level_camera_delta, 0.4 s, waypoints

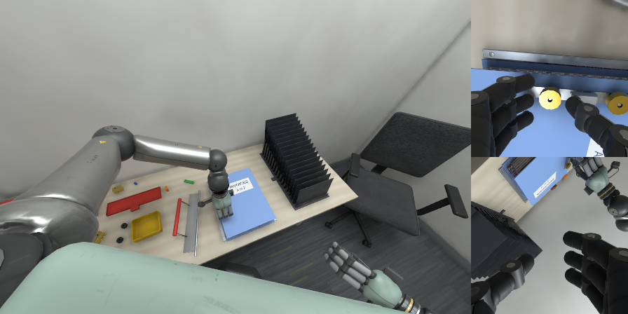R 308 558 90, -56 26 79, -71 -64 -29, 32, tips 0 -26 145, 23 23 147, 0 24 147, -23 24 146. L -59 711 282, 1 100 -6, -34 6 94, 33, tips 0 27 145, 23 -24 147, 0 -24 147, -23 -24 146. Base. Head 10 50. Camera 797, 0 77 64, 100 0 0

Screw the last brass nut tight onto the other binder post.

R500500500500500500501t500500500i500500500m500500500r500500500 L500500499501402500501t500500501i500500500m500500500r500500500 B500500500
